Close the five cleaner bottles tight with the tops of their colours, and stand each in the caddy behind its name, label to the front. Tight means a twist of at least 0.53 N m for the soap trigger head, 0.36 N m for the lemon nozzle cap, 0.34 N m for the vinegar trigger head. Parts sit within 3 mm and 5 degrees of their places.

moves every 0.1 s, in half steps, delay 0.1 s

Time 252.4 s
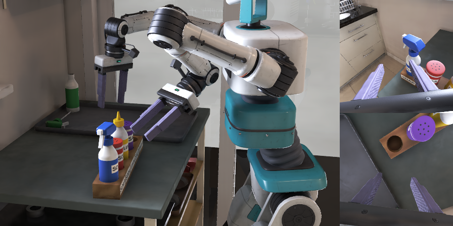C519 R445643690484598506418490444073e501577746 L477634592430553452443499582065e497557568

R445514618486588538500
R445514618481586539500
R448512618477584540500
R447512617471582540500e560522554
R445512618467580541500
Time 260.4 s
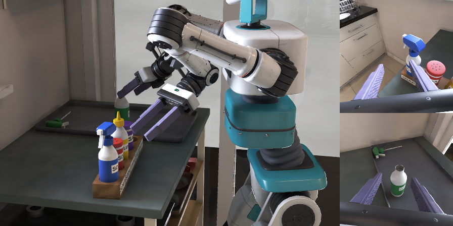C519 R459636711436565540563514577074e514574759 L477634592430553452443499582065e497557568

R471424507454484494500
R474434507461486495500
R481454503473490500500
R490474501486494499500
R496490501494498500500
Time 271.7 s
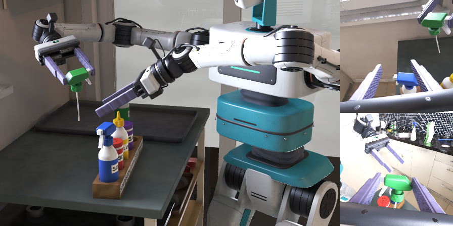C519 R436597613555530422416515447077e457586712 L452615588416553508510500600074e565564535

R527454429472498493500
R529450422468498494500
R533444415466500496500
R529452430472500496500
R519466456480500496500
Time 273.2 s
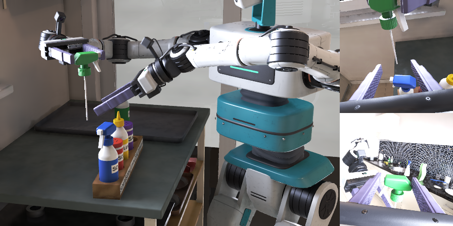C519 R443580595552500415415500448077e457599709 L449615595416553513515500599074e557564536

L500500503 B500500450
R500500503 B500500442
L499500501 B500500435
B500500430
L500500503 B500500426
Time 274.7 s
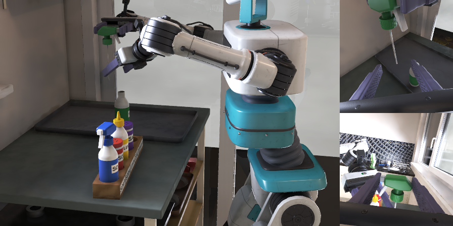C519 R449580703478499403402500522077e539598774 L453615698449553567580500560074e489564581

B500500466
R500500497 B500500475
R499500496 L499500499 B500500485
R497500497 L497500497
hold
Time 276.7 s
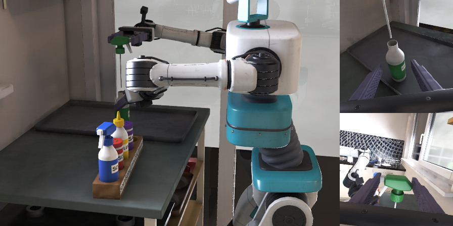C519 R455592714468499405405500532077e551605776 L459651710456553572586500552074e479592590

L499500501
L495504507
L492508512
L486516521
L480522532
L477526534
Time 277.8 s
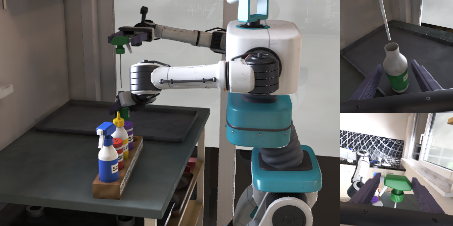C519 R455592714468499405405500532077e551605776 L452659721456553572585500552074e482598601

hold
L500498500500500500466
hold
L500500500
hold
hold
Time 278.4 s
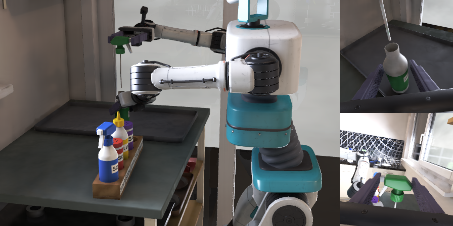C519 R455592714468499405405500532077e551605776 L452659721456553572585500552052e482598601

hold
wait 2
R500512500
R500528500e499520496
R500550500e500538492
R500570500e502548487
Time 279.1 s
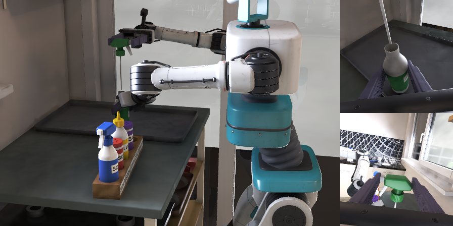C519 R455596714468499405405500532077e551609775 L452659721456553572585500552052e482598601

R497580500501500501500e499556482
R499584501e498560477
R500582500e498560474
R500576500e498554474
R499556499e497544476
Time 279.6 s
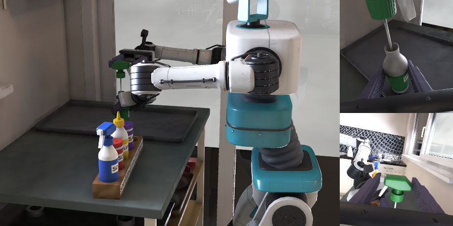C519 R455618714468500405405499532077e551625769 L452659721456553572585500552052e482598601

R499536499501500499500e497530481
R500518500e498514491
R500504500
hold
hold
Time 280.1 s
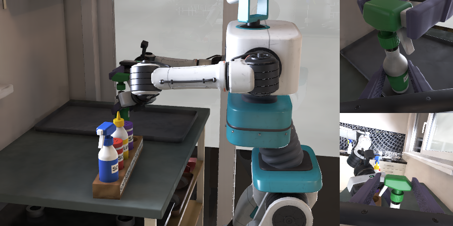C519 R455625714468501405405499532077e550629766 L452659721456553572585500552052e482598601

R500500500
R501504501
R501508501
R500510500
R500512500
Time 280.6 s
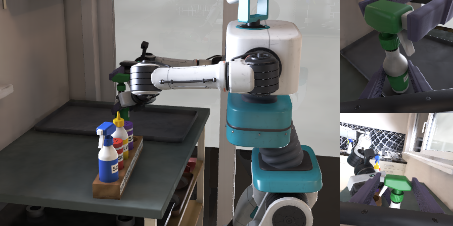C519 R455627714468500405405499532077e550630766 L452659721456553572585500552052e482598601

R500512500
R500512500
R500512500
R500510500
R500508500
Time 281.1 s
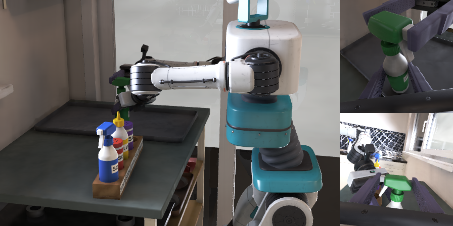C519 R455630714468500405405499532077e550631765 L452659721456553572585500552052e482598601

hold
R500502500
hold
hold
R500500500500500500519
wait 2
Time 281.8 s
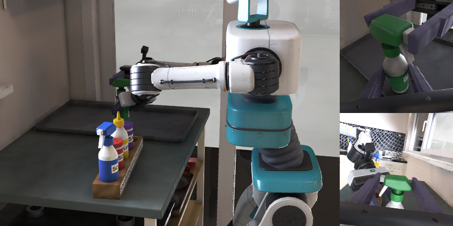C519 R455630714468500405405499532079e550631765 L452659721456553572585500552052e482598601

hold
hold
hold
R500494500
R500478500
R500458500506500503500
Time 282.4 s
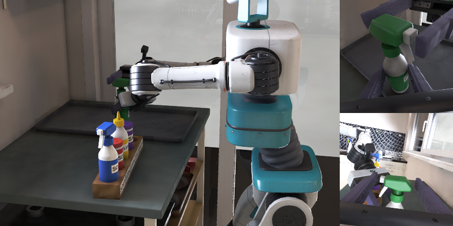C519 R455628714468500405405500532096e550631766 L452659721456553572585500552052e482598601

R499438499517500509500
R499434499535496517460
R497454497555492528460e478436523
R497476497571486536460e467432517
R497486500576478536462e459438505
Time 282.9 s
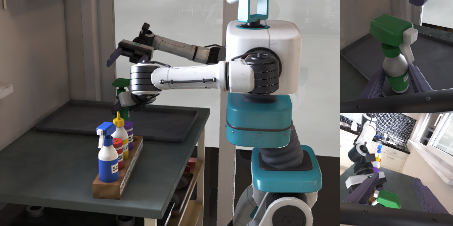C519 R455615713471532410407469519066e545617771 L452659721456553572585500552052e482598601

R497492503578472535500
R498496504577466530500
R500500506575460526500
R498508507573454520500
R498516507570448514500e436438463
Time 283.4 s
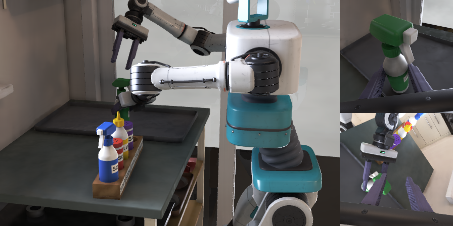C519 R454615715482581444424453456050e528601765 L452659721456553572585500552052e482598601

R500526508568444509500e449426468
R501532510565442503500e462420470 Le500502500
R501538513564440496500e463420463 Le499496499
R501544510553448492500e473432465
R500554506530472494500e492470486
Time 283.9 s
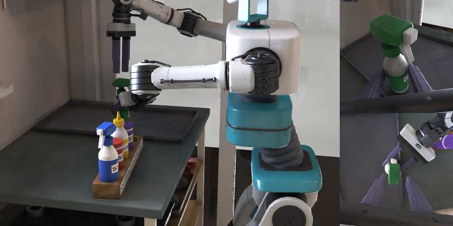C519 R454624717499600496465496406050e517581756 L452659721456553572585500552052e482597601

R500556503510492499500e503500503
R500544503
R501526501499500499468
R501512499
hold
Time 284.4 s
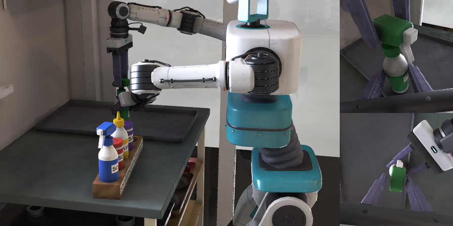C519 R454634718501600500469500405050e517582756 L452659721456553572585500552052e482597601

hold
hold
hold
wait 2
R500500500501530501500
R500500500501562501500
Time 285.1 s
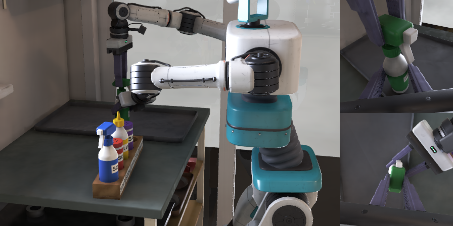C519 R454634718500600500466500406031e517582756 L452659721456553572585500552052e482597601

R499500501500584500500
R499500501500598500500e499494499
R500500500501604501500
R501500501503604500500
R500500503501606499500
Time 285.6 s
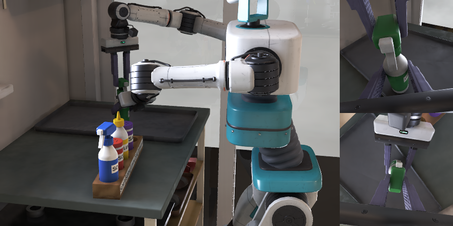C519 R454634718500600500406500466031e517582756 L452659721456553572585500552052e482597601

R500500503500606500500e499490499
R501500501503606500500
R500500500503606500500
R499500501501606499500
R500500503501606499500
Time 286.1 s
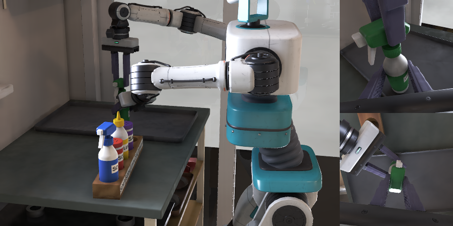C519 R454634718500600500421500562031e517581756 L452659721456553572585500552052e482597601

R501500501501606499500e503490500
R501500501501606499500
R501500501501606499500
R501500501501606499500
R501500501501604499500
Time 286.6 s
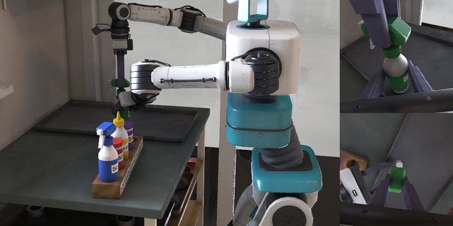C519 R454634718499600500511500599031e517580757 L452659721456554572585500552052e482597601

R500500500500604500500e497492497
R500500500500606500500
R501500501499606499500
R501500501499606499500e499494499
R500500500500606500500
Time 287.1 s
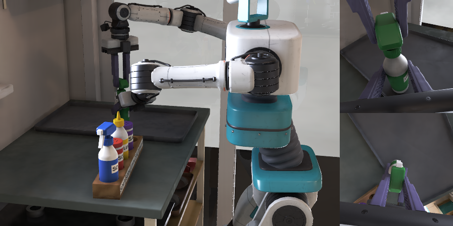C519 R454634718499600500590501543031e518579757 L452659721456554572585500552052e482597602

R500500500500606500500
R500500500500604500500
R500498500499590499500e503492500
R500498500500570500500 L500500500503500500514
R500498500500540500500 L500500500503500500513
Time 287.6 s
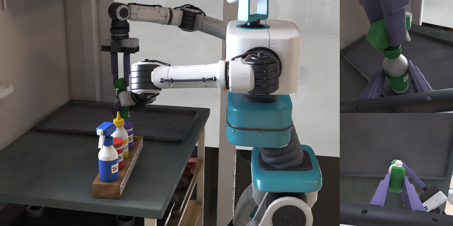C519 R454635718500600500589500454031e518578756 L452659721456554572585500552052e482597601

hold
hold
R501500501500500500500
R500500500
R500500500500496500500 L500500500500500500500
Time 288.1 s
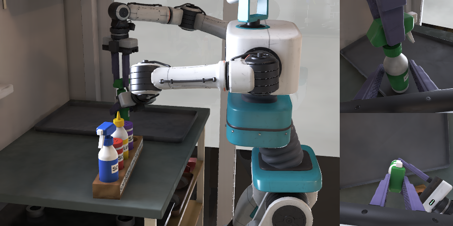C519 R454634718500600500583500444031e518578756 L452659721456553572585500552065e482598601

R500498500500468500500 L500500500
R500498500500438500500
R501498499500412500500
R500500500500396500500e500500500
R500500500500390500500
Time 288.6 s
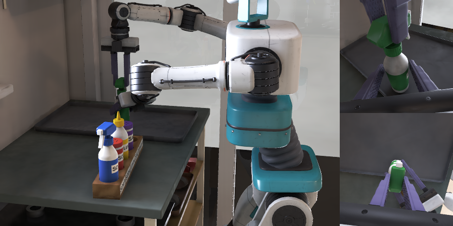C519 R454634718500600500600500494031e518579757 L452659720456553572585500552065e482598601

R500498500500388500500
R500500500501386499500
R500500500501388499500e497500497
R500500500500388500500
R500500500500386500500
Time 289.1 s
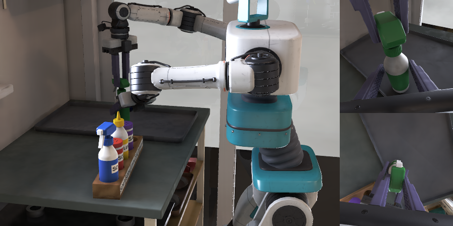C519 R454634718500600500552500585031e517580757 L452659721456553572585500552065e482598601

R500500500500388500500e500500500
R499500499500388500500
R500498500500388500500
R500500500501388499500
R500500500500386500500e499500499
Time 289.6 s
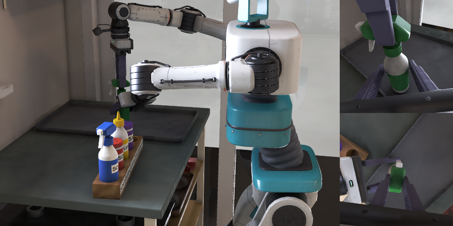C519 R454634718500600500449500586031e517581756 L452659721456553572585500552065e482598601

R500500500500386500500
R500498500500388500500
R500500500500388500500e500500500
R500500500500388500500
R500500500500388500500
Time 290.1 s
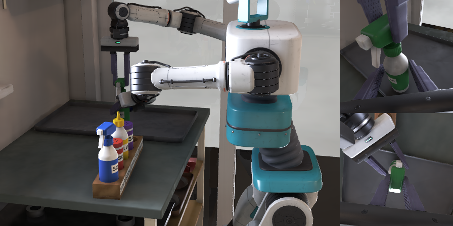C519 R454634718500600500400500495031e517581756 L452659721456553572585500552065e482598601

R500500500500388500500
R500500500499390501500e503498503
R500502500499404501500
R500502500500424500500 L500500500500500500475
R500502500500456500500
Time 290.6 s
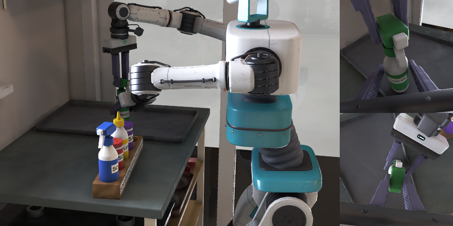C519 R454634718500600500443500418031e517582756 L452659721456553572585500552065e482598601

hold
hold
R500500500500506500500
R500500500500532500500
R500500500500562500500
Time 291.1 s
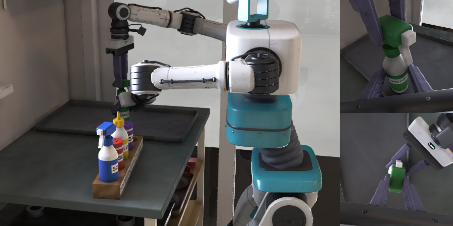C519 R454634718500600500456500410031e517583756 L452659721456553572585500552052e482598601

R500500500501588499500e503494500
R500500500501606499500
R500500500500614500500 L500498500
R501500501500614500500
R501500501501614499500e499494499
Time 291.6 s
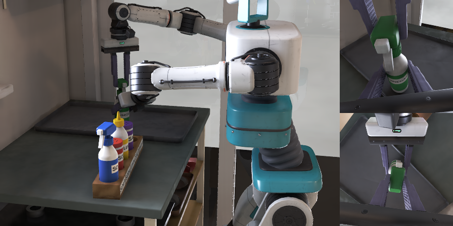C519 R454634718499600499402499482031e517582757 L452659721456553572585500552052e481598601

R500500500501614499500
R500502500501614499500
R500502500501616499500e501494499
R501500501501616499500
R501500501501614499500
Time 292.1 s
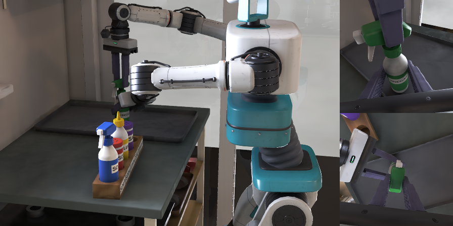C519 R454635718499600500439500579031e517581757 L452659721456553573585499552052e481598601

R501500501500614497500e497496497
R501502501500614497500
R500500500501614499500
R501500499501614499500e501492499
R501500499499614499500
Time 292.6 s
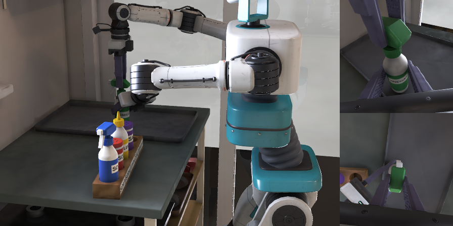C519 R454635718499600500542500591031e517580757 L452659721456553572585499552052e482597601

R501500501499616499500
R501500501499616499500
R500500500499612499500e497496497
R501500499499596499500
R500500500500578500500
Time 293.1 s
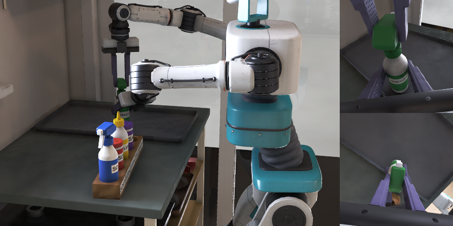C519 R454635718499600500600501507031e518580757 L452659721457554572586500551052e481597601

R500500500499548499500
hold
R499500499500508500500
hold
R500500500500508500517
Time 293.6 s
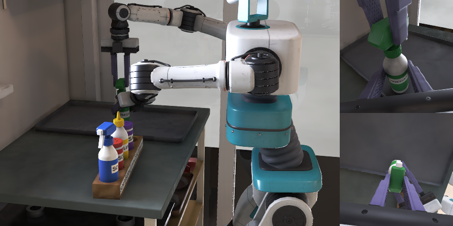C519 R454635718500600500598500482031e518580757 L452659721458553574587500550052e481597600

hold
hold
hold
hold
R500500500500504500500
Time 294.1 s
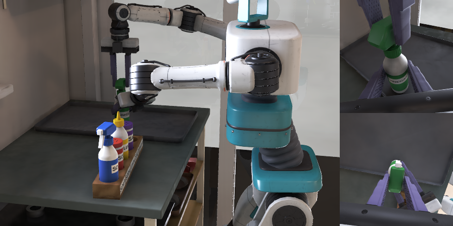C519 R454635718500600500598500480048e518580757 L452659720456553572585500552052e482597601

hold
hold
hold
hold
R500486500
R500470500e497480494
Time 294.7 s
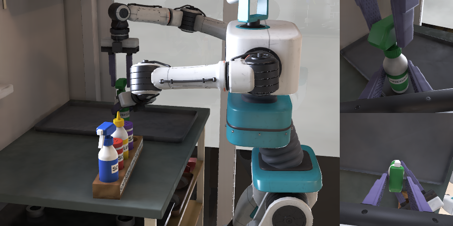C519 R454634718500600500598500479048e518579756 L452659721456553572585500552052e482597601

R501444499e496468490 L500500500
R501424499e495464486 L500498500
R500414500e498458483 L501484499
R500418500e501448480 L503464492499496499500
R500438500e504454483 L507442464496482496500
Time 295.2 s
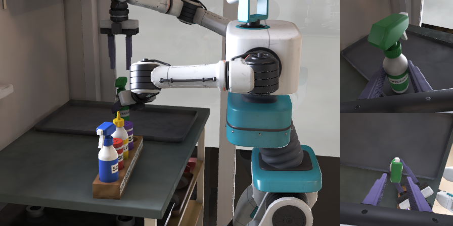C519 R454614718500600500598500479048e517568753 L452655720455554572585500553052e481594600

R500460500e503468489 L516430431493466493500e495436477
R500482500e502484493 L520430409492456494500e498434477
L522436396493450495500e502444485
R500500500 L525452385496442498500e504458496
R500500500 L527470378497440503500e505474509
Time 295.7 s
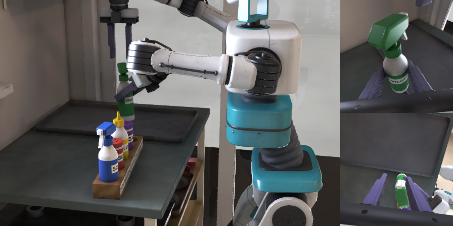C519 R454609718500600500598500479048e518564751 L457638698436559549560499580052e481581595

L522498382501442507500e502500514
L514518397504448510500e500518521
L503526438502468509500
L495522477500486506500
L495516494
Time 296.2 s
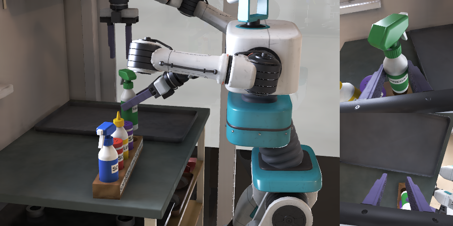C519 R454609718500600500598500479048e518564751 L461640673417553519522500597052e481582598

hold
hold
hold
L500520500
L501538501501502501500
L501534501
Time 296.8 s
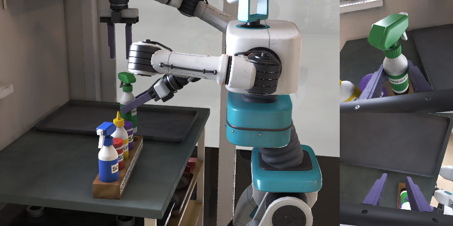C519 R454609718500600500598500479048e518564751 L460644673417553519522500598052e481585599

L501522499
L501518499e501508504
L500518500e500504503
L500510500e501504504
hold
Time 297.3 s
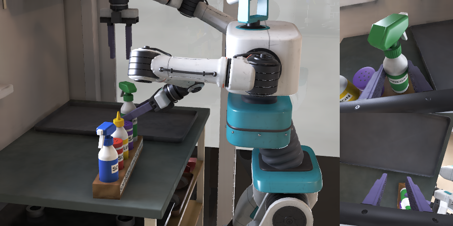C519 R454609718500600500598500479048e518564751 L460650673417552520523500597052e481588600

hold
hold
L500506500
L500514500
L500526500
L500534500
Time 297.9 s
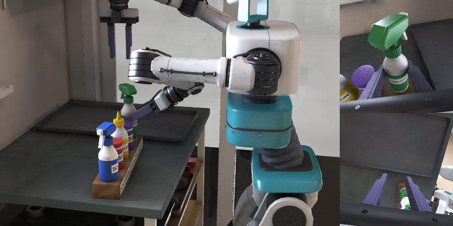C519 R454609718500600500598500479048e518564751 L461653673417552519523500597052e481590600

L500528500
L500518500500500500514
L501510501501500499510
Le501494504
hold
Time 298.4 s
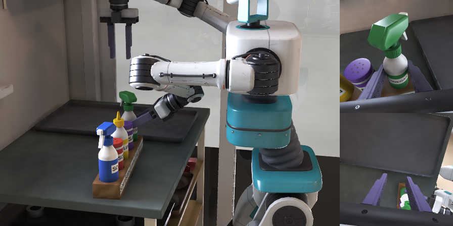C519 R454609718500600500598500479048e518564751 L461658674417553520523499597066e481592601

hold
hold
L499500499
hold
hold
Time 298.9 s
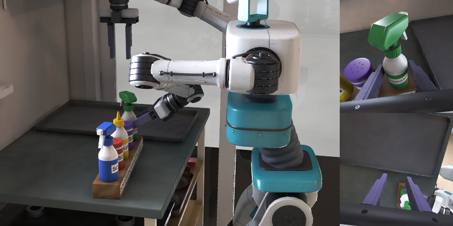C519 R454609718500600500598500479048e518564751 L461658673417553520523499597062e481592601

hold
L513492496
L531480493
L554462488
L569444486
L554424488e508448520
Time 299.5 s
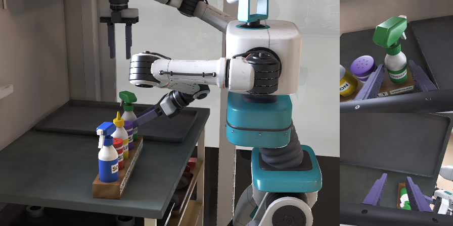C519 R454609718500600500598500479048e518564751 L469652671417553520523499597062e482590603

L527412494499498501500e512406519
L509428498e515410511
L503452500e513436502
L500476500e508464500
hold
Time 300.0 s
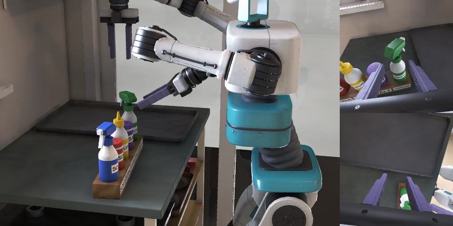C519 R454609718500600500598500479048e518564751 L475634670417552519522499597062e485571605

hold
hold
B499500500
B490500500
B475500500
B462500500
